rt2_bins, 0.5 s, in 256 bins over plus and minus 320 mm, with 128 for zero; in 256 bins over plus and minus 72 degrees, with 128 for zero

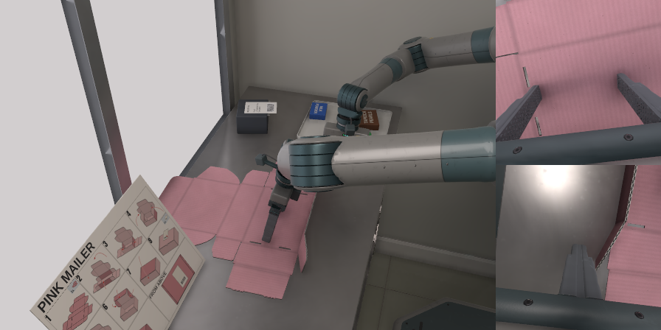R 523 -120 41, 4 21 -98, 100 7 5, 0. L 658 103 17, 22 1 -97, 3 -100 0, 120. Base. Camera 313 1112 1051, 30 -73 -61, -93 -35 -4

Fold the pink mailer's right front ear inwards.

0 128 128 127 128 128 128 255 128 128 128 128 128 128 16 128 128 128
